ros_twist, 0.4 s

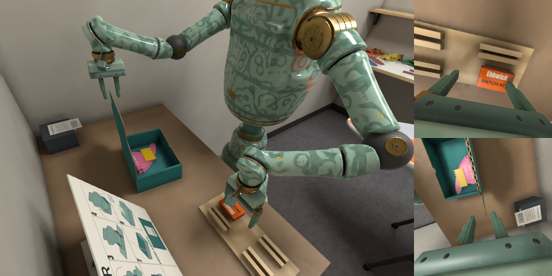R 588 -120 1025, 1 4 -100, 100 10 1, 34. L 289 368 826, 2 0 -100, 21 -98 1, 104. Base. Camera 585 665 1422, -36 -69 -62, -91 40 8

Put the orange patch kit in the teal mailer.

right_twist: {linear: {x: 0.000, y: 0.000, z: 0.000}, angular: {x: 0.00, y: 0.00, z: 0.00}}
right_gripper: {position: 0.034}
left_twist: {linear: {x: 0.012, y: -0.064, z: 0.001}, angular: {x: 0.00, y: 0.00, z: -0.04}}
left_gripper: {position: 0.104}
cmd_vel: {linear: {x: 0.000, y: 0.000}, angular: {z: 0.000}}
